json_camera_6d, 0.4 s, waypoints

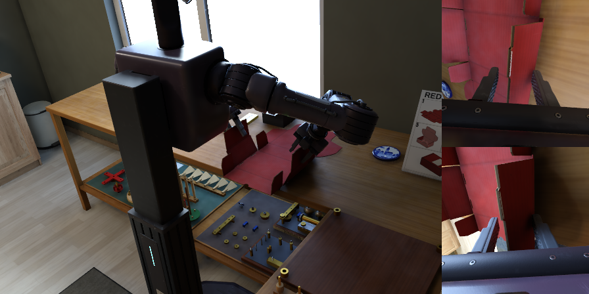R 283 27 1573, -32 58 75, 69 69 -24, 48. L 75 -48 1751, 51 86 7, -55 27 79, 48. Base. Camera 1723, -12 -86 -49
{"right": {"position": [0.283, 0.027, 1.573], "rotation": [0.656, -0.441, 0.613, 0.685, 0.688, -0.238], "gripper": 0.048}, "left": {"position": [0.075, -0.048, 1.751], "rotation": [-0.655, 0.442, -0.613, -0.554, 0.271, 0.787], "gripper": 0.048}, "base": [0.000, 0.000, 0.000]}

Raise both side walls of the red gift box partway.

{"right": {"position": [0.238, 0.008, 1.608], "rotation": [0.655, -0.442, 0.612, 0.728, 0.586, -0.356], "gripper": 0.048}, "left": {"position": [0.118, -0.036, 1.711], "rotation": [-0.653, 0.443, -0.614, -0.629, 0.135, 0.766], "gripper": 0.048}, "base": [0.000, 0.000, 0.000]}
